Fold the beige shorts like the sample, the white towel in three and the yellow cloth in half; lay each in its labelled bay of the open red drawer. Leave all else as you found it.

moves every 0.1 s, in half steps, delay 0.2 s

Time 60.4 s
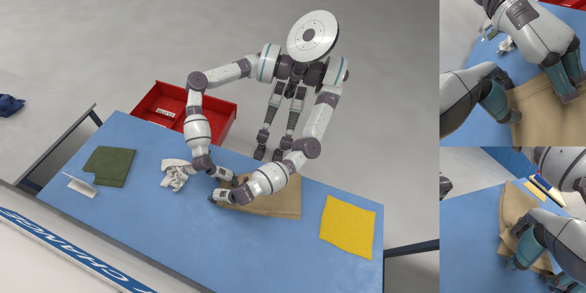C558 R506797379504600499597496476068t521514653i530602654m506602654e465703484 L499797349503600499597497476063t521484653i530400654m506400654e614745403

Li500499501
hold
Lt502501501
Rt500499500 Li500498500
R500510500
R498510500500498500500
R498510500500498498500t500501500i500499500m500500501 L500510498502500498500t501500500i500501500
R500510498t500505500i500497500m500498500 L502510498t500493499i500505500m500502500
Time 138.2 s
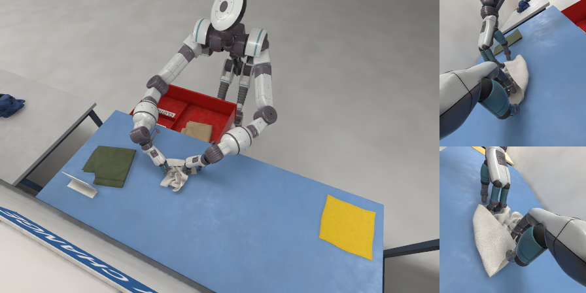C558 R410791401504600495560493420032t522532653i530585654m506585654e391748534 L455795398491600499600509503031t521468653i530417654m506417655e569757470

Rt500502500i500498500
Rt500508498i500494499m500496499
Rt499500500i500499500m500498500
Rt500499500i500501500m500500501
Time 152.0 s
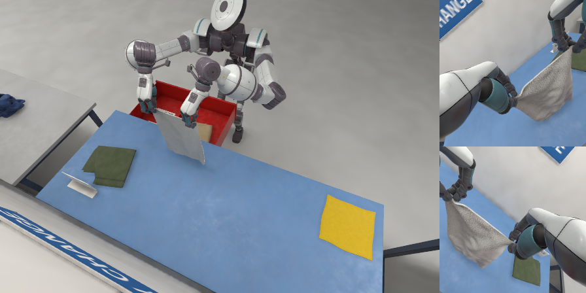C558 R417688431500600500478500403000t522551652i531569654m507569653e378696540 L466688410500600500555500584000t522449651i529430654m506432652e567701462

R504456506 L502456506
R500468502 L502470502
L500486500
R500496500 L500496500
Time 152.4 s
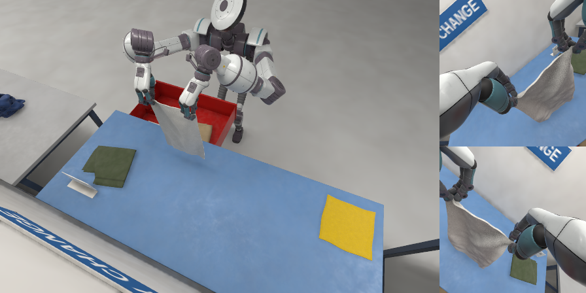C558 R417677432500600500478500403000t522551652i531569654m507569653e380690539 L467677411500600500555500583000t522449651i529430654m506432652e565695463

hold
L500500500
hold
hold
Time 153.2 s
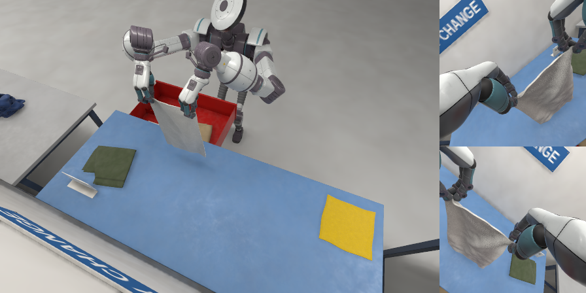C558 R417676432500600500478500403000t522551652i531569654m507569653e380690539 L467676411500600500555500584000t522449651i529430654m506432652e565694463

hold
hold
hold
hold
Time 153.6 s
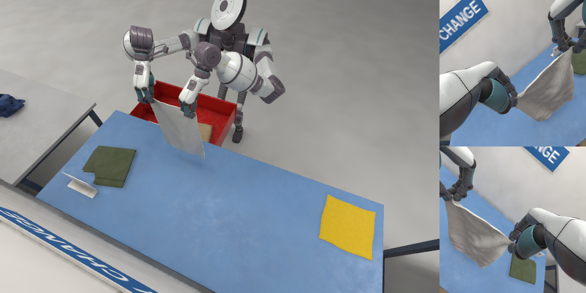C558 R417676432500600500478500403000t522551652i531569654m507569653e380690539 L467676411500600500555500584000t522449651i529430654m506432652e565694463

hold
hold
hold
hold
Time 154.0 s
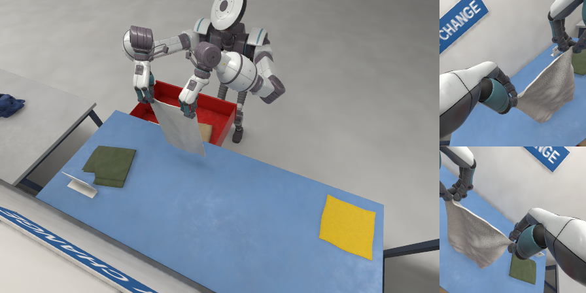C558 R417676432500600500478500403000t522551652i531569654m507569653e380690539 L467676411500600500555500584000t522449651i529430654m506432652e565694463

hold
hold
hold
hold
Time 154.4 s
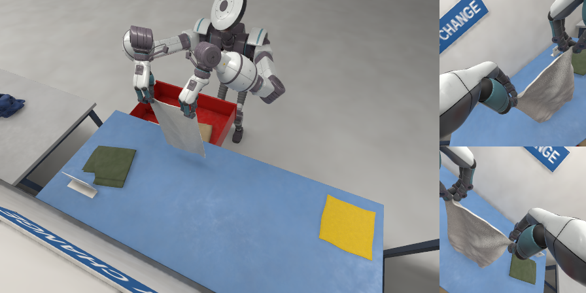C558 R417676432500600500478500403000t522551652i531569654m507569653e380690539 L467676411500600500555500584000t522449651i529430654m506432652e565694463

hold
hold
hold
hold
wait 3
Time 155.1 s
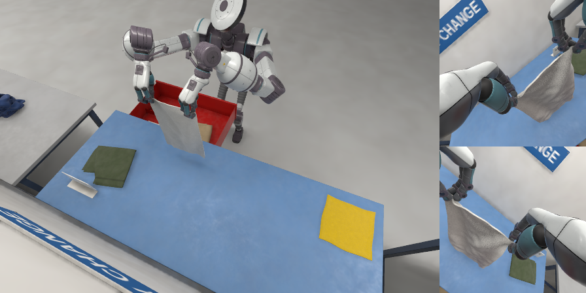C558 R417676432500600500478500403000t522551652i531569654m507569653e380690539 L467676411500600500555500584000t522449651i529430654m506432652e565694463

hold
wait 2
B500502500
B500506500
B501510500
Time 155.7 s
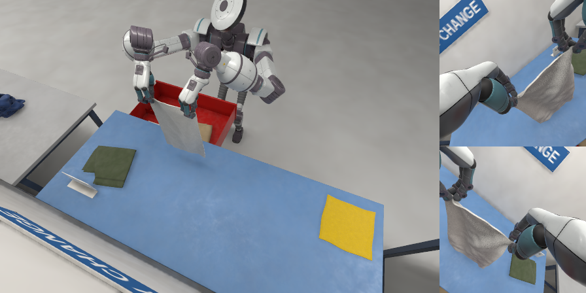C558 R417676432500600500478500403000t522551652i531569654m507569653e380690539 L467676411500600500555500584000t522449651i529430654m506432652e565694463

B501514500
B501517500
B501521500
B502524500
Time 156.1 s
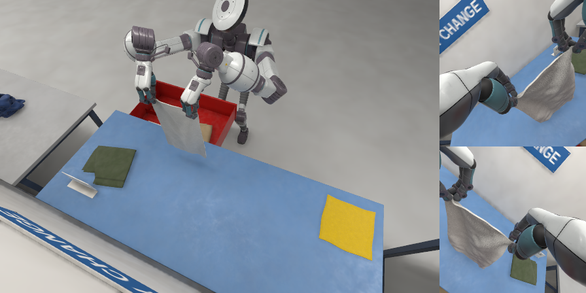C558 R420676431500600500478500403000t522551652i531569654m507569653e384690538 L470676410500600500555500584000t522449651i529430654m506432652e568694461

B502527499
B502530499
B502532499
B503534500
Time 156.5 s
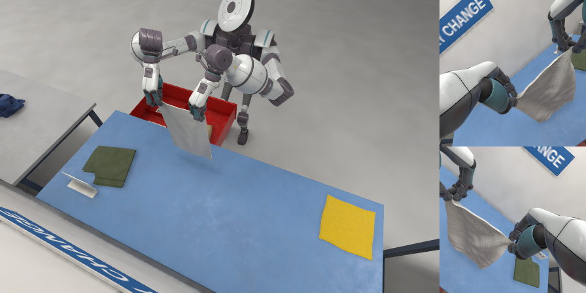C558 R430676426500600500477500403000t522551652i531569654m507569653e395690533 L480676405500600500555500583000t522449651i529430654m506432652e580694456

B503536500
B503538500
B502539499
B502540499
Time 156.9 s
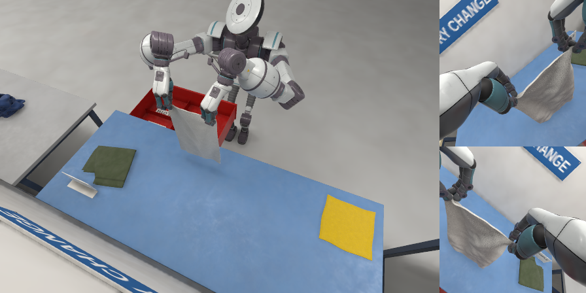C558 R443676420500600500477500403000t522551652i531569654m507569653e409690526 L493676399500600500555500583000t522449651i529430654m506432652e593694449

B503540500
B503541500
R500500498 B503540500
B503540499
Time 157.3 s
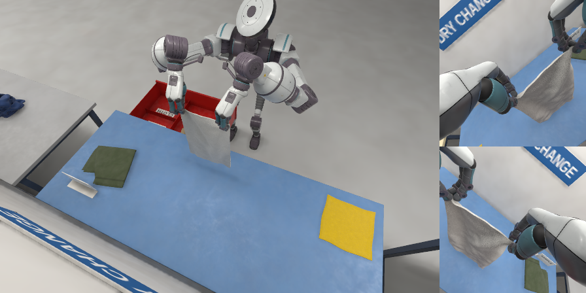C558 R459676413500600500477500403000t522551652i531569654m507569653e424690519 L508676392500600500555500583000t522449651i529430654m506432652e608694442

B503539500
B503538499
B502535500
B502533500
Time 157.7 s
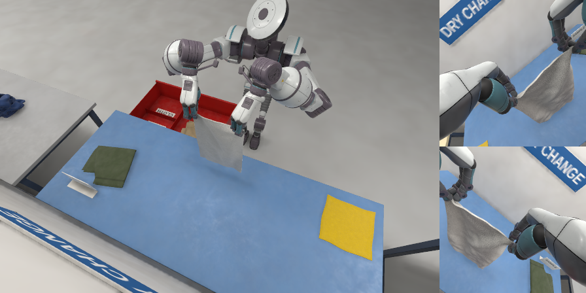C558 R474676406500600500477500403000t522551652i531569654m507569653e439690512 L523676385500600500555500583000t522449651i529430654m506432652e623694435

B502531500
B502529499
B502526499
B502523500
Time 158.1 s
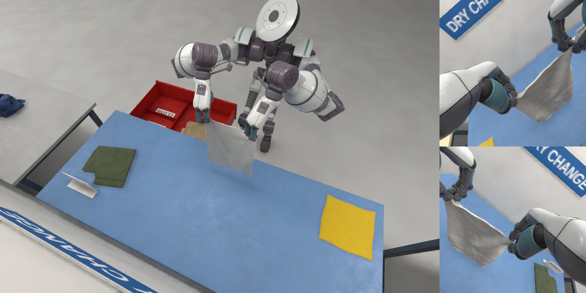C558 R486676400500600500477500403000t522551652i531569654m507569653e451690507 L535676379500600500555500583000t522449651i529430654m506432652e635694430

B502520500
B501516500
B501512500
B500509500
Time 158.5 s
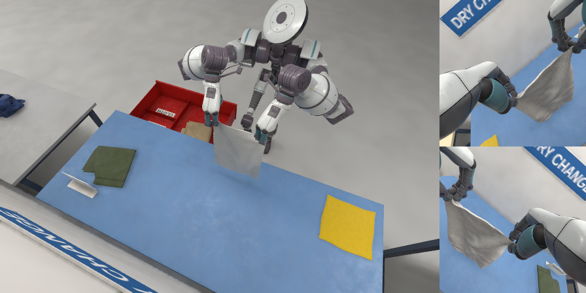C558 R493676396500600500477500403000t522551652i531569654m507569653e457690504 L542676375500600500556500583000t522449651i529430654m506432652e641694426

hold
B501502500
B504504500
B507508500
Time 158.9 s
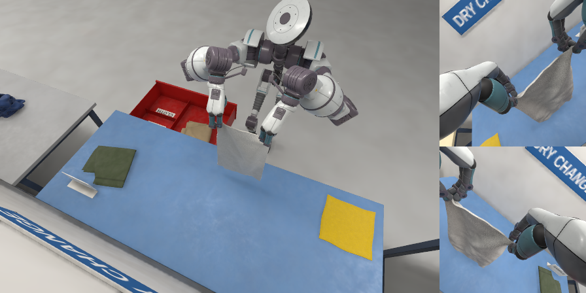C558 R497676395500600500477500403000t522551652i531569654m507569653e460690502 L546676373500600500556500583000t522449651i529430654m506432652e644694425

B512513500
B516518500
B520522500
B523526500
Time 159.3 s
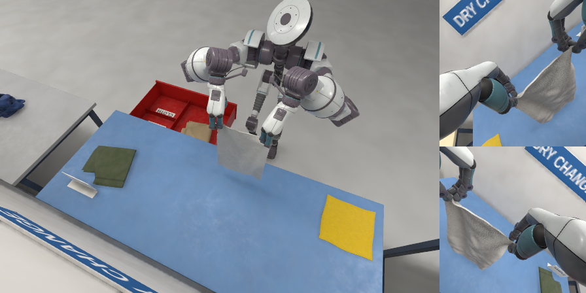C558 R498676392500600500477500403000t522551652i531569654m507569653e462690499 L547676371500600500556500583000t522449651i529430654m506432652e646694421

B526529500
B529532500
B531535500
B533537500
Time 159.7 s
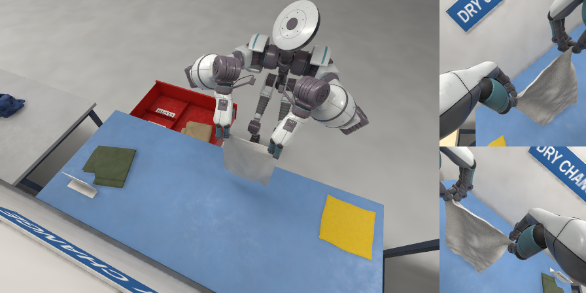C558 R505676377500600500477500403000t522551652i531569654m507569653e470690482 L554676356500600500556500583000t522449651i529430654m506432652e654694405

B535538500
B536539500
B536539500
B535539500
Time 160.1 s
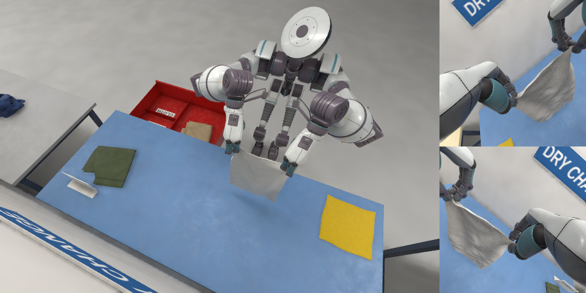C558 R515676358500600500477500403000t522551652i531569654m507569653e480690463 L564676337500600500556500583000t522449651i529430654m506432652e664694385

B534538500
B533537500
B532535500
B530532500
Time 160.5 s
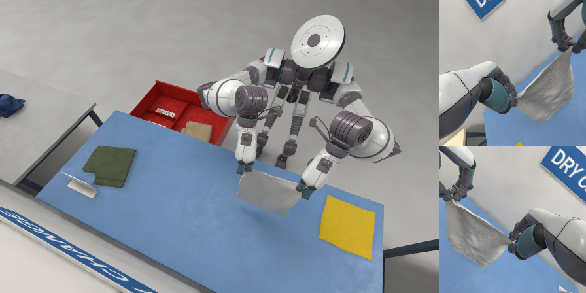C558 R525676338500600500477500403000t522551652i531569654m507569653e489690443 L574676317500600500556500583000t522449651i529430654m506432652e673694366

B527529500
B523526500
B520523500
B516518500
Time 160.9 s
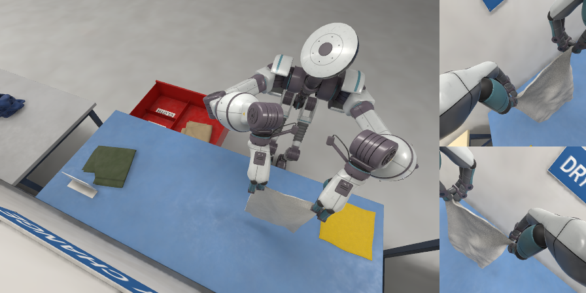C558 R533677322500600500477500403000t522551652i531569654m507569653e497690428 L582677301500600500556500583000t522449651i529430654m506432652e681694351

B513514500
B508509500
B504505500
hold
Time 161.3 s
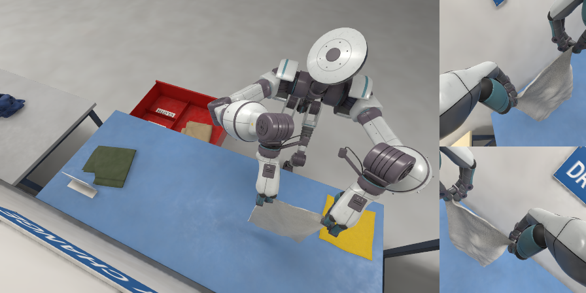C558 R537676313500600500477500403000t522551652i531569654m507569653e501690421 L586676292500600500556500583000t522449651i529430654m506432652e685694343

hold
hold
hold
hold
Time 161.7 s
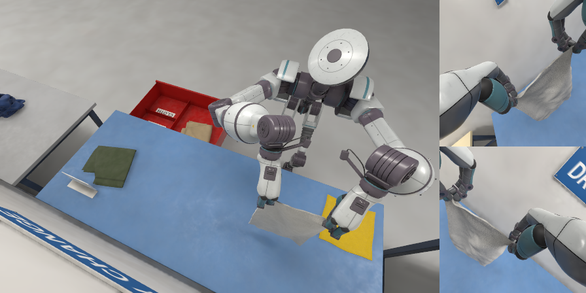C558 R537676313500600500477500403000t522551652i531569654m507569653e501690420 L586676292500600500556500583000t522449651i529430654m506432652e685694343

hold
hold
hold
hold
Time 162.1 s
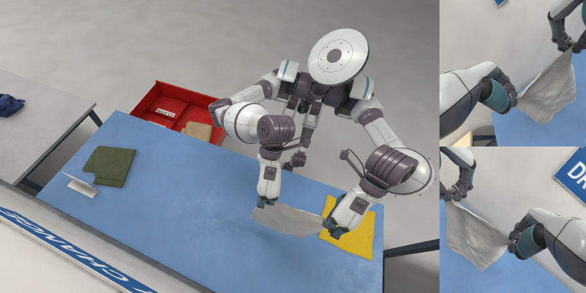C558 R537676313500600500477500403000t522551652i531569654m507569653e501690420 L586676292500600500556500583000t522449651i529430654m506432652e685694343

hold
hold
hold
hold
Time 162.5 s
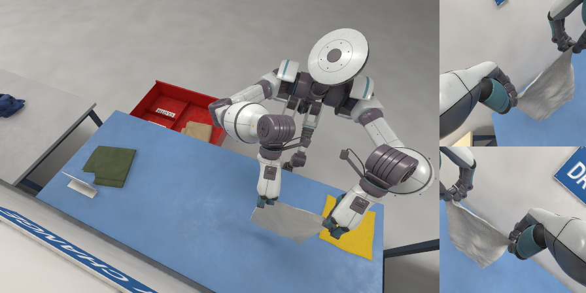C558 R537676313500600500477500403000t522551652i531569654m507569653e501690420 L586676292500600500556500583000t522449651i529430654m506432652e685694343

hold
hold
hold
hold
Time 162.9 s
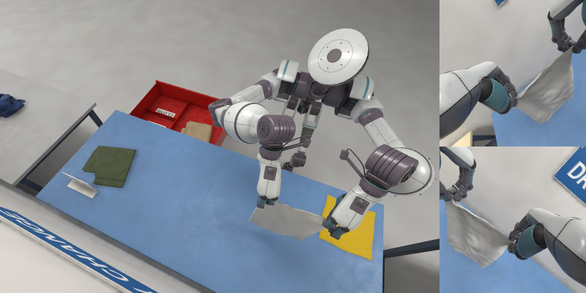C558 R537676313500600500477500403000t522551652i531569654m507569653e501690420 L586676292500600500556500583000t522449651i529430654m506432652e685694343

hold
hold
hold
hold
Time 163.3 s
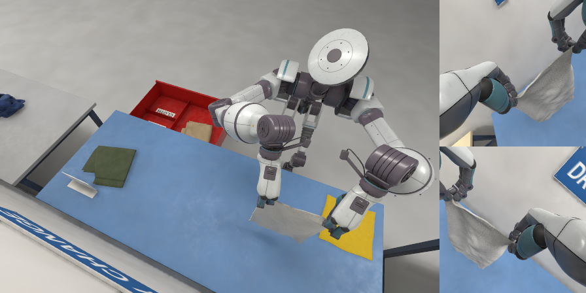C558 R537676313500600500477500403000t522551652i531569654m507569653e501690420 L586676292500600500556500583000t522449651i529430654m506432652e685694343

hold
hold
hold
hold
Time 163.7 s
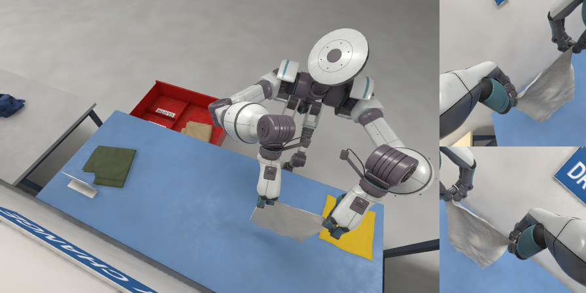C558 R537676313500600500477500403000t522551652i531569654m507569653e501690420 L586676292500600500556500583000t522449651i529430654m506432652e685694343

hold
hold
hold
hold
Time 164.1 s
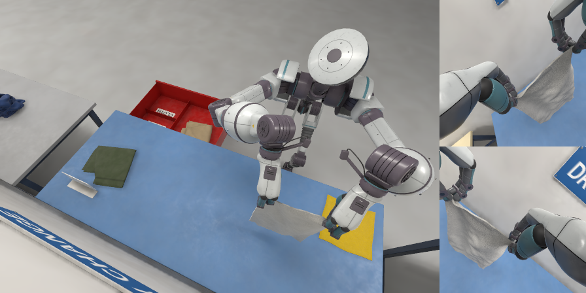C558 R537676313500600500477500403000t522551652i531569654m507569653e501690420 L586676292500600500556500583000t522449651i529430654m506432652e685694343

hold
hold
hold
hold
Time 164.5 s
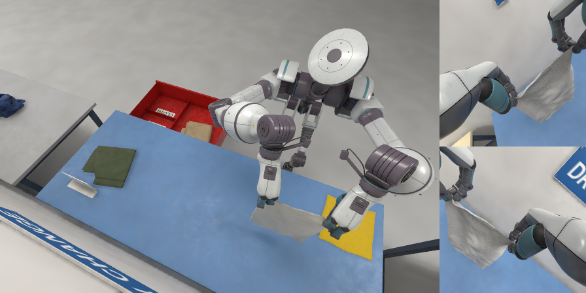C558 R537676313500600500477500403000t522551652i531569654m507569653e501690420 L586676292500600500556500583000t522449651i529430654m506432652e685694343

hold
hold
hold
hold
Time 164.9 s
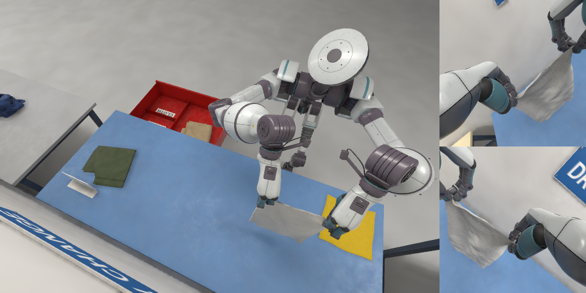C558 R537676313500600500477500403000t522551652i531569654m507569653e501690420 L586676292500600500556500583000t522449651i529430654m506432652e685694343

hold
hold
hold
hold
hold
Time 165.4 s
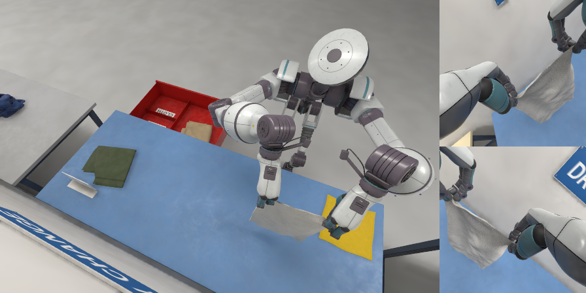C558 R537676313500600500477500403000t522551652i531569654m507569653e501690420 L586676292500600500556500583000t522449651i529430654m506432652e685694343

hold
R500500498 L500500498
R494504488 L494504488
R488508476 L488508476
R478512460 L478512460
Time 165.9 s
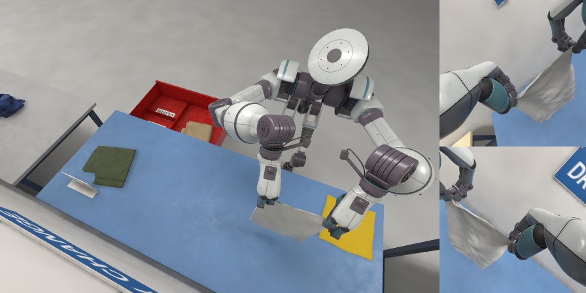C558 R537676313500600500477500403000t522551652i531569654m507569653e501690420 L586676291500600500556500583000t522449651i529430654m506432652e684694343

R472516450 L472516448
R470518444 L470518444
R472516444 L470516444
R472514444 L472514444
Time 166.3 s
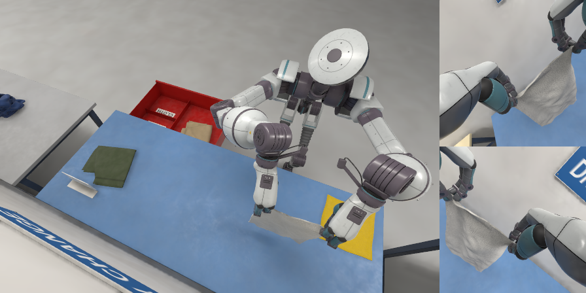C558 R533679304500600501477501403000t522551652i531569654m507569653e505690416 L582679283500600501556500583000t522449651i529430654m506432652e678693343

R472516446 L472516446
R472524448e522496482 L474522446
R476530448 L476528446
R476534448 L476534448e468494506
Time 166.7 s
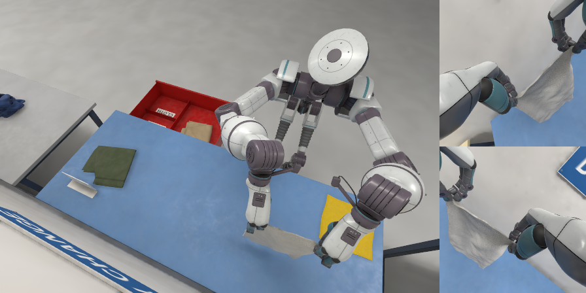C558 R527682292500600501477501403000t522551652i531569654m507569653e511689411 L576682271500600501556499583000t522449651i529430654m506432652e668691345

R480538452 L480536454
R488544474 L490544474
R500556500 L500556498
R508554520 L510554520
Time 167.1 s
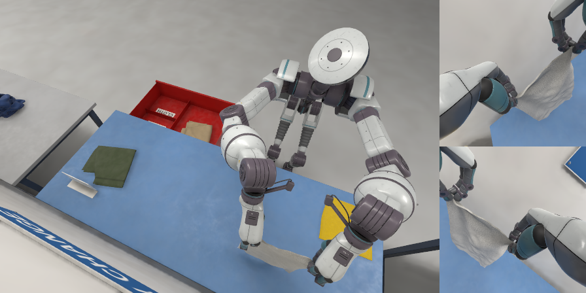C558 R523688283500600501477501403000t522551652i531569654m507569653e515689407 L572688262500600501556499583000t522449651i529430654m506432652e663690346

R514548534 L516548534
R518540544 L520542544
R520538548 L520538548
R520538550 L520538550e550538492
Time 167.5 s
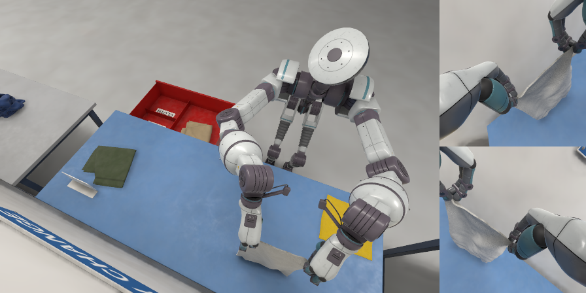C558 R524701287499600500477500403000t522551652i531569654m507569653e507700412 L573701265500600499555501583000t522449651i529430654m506432652e673704343

R522540548e464534534 L520538548
R522540548e466528534 L522540548
R520538546 L522538548
R520542548 L522542548
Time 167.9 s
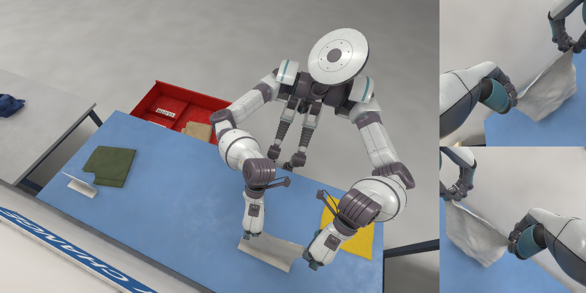C558 R529709297499600499477499403000t522551652i531569654m507569653e499708420 L577709276500600499555501583000t522449651i529430654m506432652e684712342

R520540546 L520540546
R520540546 L520540546
R520542546 L520540546
R520542546 L520542548
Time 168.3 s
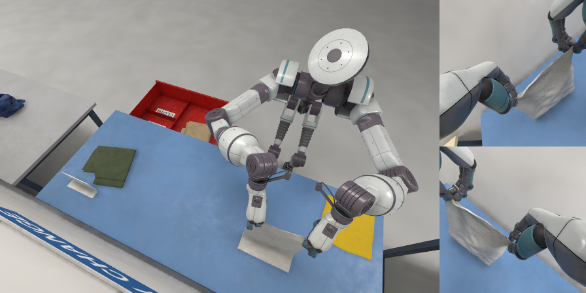C558 R533717307499600499477499403000t522551652i531569654m507569653e493715426 L582717285499600499555501583000t522449651i529430654m506432652e692720342

R520540548e478522532 L520542548
R520540548e478520532 L520540546e540524508
R520540546e480522532 L522540546
R520542546e484522528 L522538548
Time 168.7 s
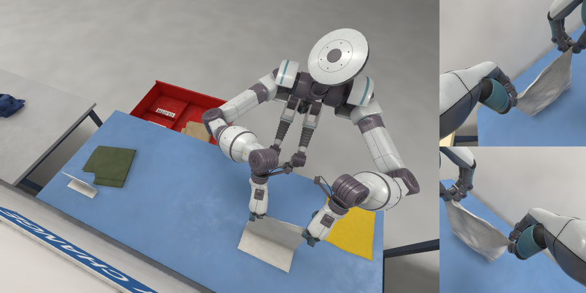C558 R537726317499600499477499403000t522551652i531569654m507569653e489720433 L586726295499600499556501583000t522449651i529430654m506432652e700727344

R520542548 L520542548
R520540548 L520540546
R520540546 L520542546
R522540546 L520540548
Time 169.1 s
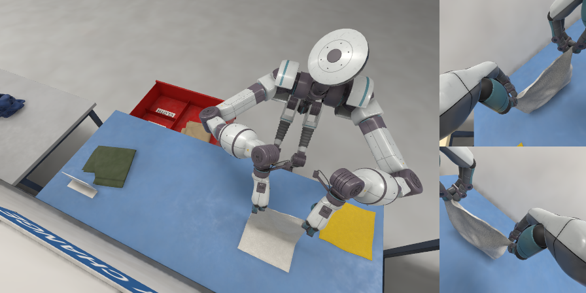C558 R542735327500600499477499403000t522551652i531569654m507569653e485725440 L591734305499600499556501583000t522449651i529430654m506432652e708733346

R520540546 L522540548
R520540548 L520540548
R520540548e488514530 L520540546
R520540546e488512530 L520540546
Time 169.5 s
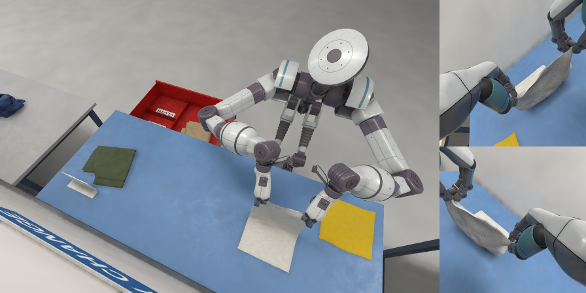C558 R546743336500600499477499403000t522551652i531569654m507569653e482730446 L595743315499600499556501583000t522449651i529430654m506432652e715739348

R522540546 L522538546
R522538550 L522538550
R522532552 L522534552e528514514
R522530552 L522532552e528512514
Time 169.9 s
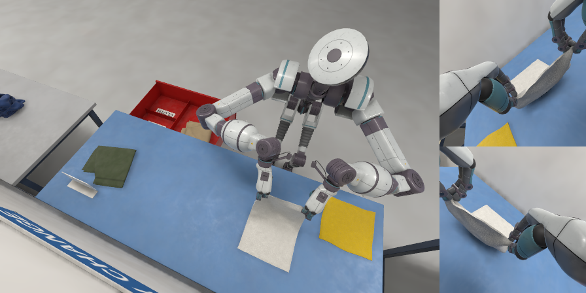C558 R550752346500600500477499403000t522551652i531569654m507569653e480734453 L599751325499600499556501583000t522449651i529430654m506432652e721744352

R524528552 L522528554e526512514
R524530554 L524528554e526514514
R522530552 L524528550e524512514
R518524542 L518524542
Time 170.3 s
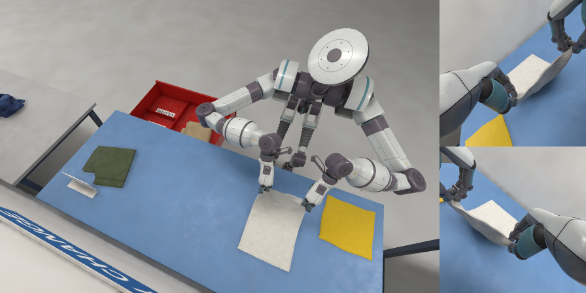C558 R555758357500600499477499403000t522551652i531569654m507569653e478737459 L604758336499600499556501583000t522449651i529430654m506432652e728747355

R514516530 L514518532
R506508516 L506508516
R502504506
hold
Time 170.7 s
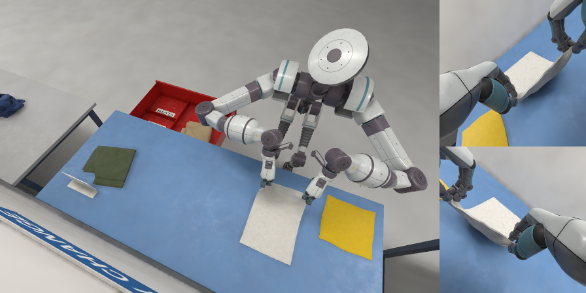C558 R558762365500600499477499403000t522551652i531569654m507569653e477738462 L607762344499600500556501583000t522449651i529430654m506432652e731749357

L500502500
hold
hold
hold
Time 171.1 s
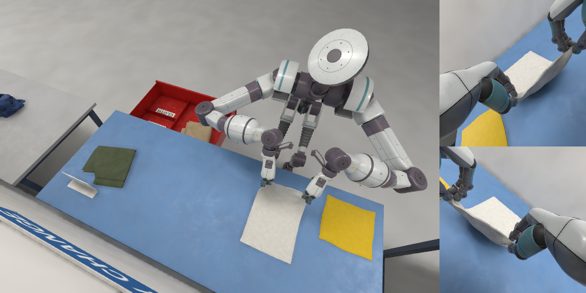C558 R559762366500600500477500403000t522551652i531569654m507569653e477738462 L608762345500600500556500583000t522449651i529430654m506432652e731749357

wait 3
R498506494 L500506494
R494512486 L498512486500498498500
R488520476500502500500 L494520474
R484524470 L490524466
R482522464506500498500e504504490 L488522460506500498500
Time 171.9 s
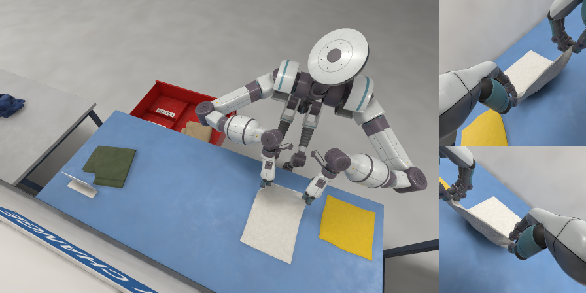C558 R558764365500600500477500403000t522551652i531569654m507569653e478739462 L608764343500600500555500583000t522449651i529430654m506432652e731749357

R482516460512500496500e508494476 L486516458510500494500
R480512456514500496500 L484510456512500492500
R478514456516500496500 L484512456514500490500
R478512458518500496500 L482512454516500490500
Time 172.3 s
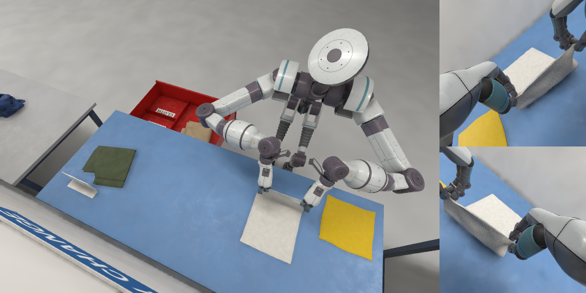C558 R554768357502600506476506403000t522551652i531569654m507569653e479740457 L605768335504600505555494583000t522449651i529430654m506432652e726750355

R480512458518500496500 L482514454516500490500
R480516458518500496500 L482516456516500490500e460488484
R480518458518500496500 L484518458514500488500
R480520458518500496500 L484518458514500488500
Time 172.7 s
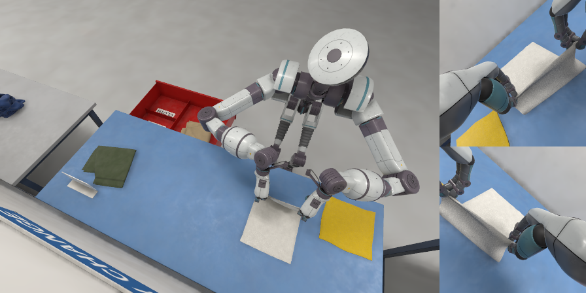C558 R550770349504598518477518404000t522551652i531569654m507569653e482740451 L602771327510598516554482582000t522449651i529430653m506432652e719749353

R480522460518500496500 L484524460514500490500
R482526464518500496500 L486528462514498490500
R484530466516500496500 L486530464514500490500
R484532468516500496500 L486532466514500490500
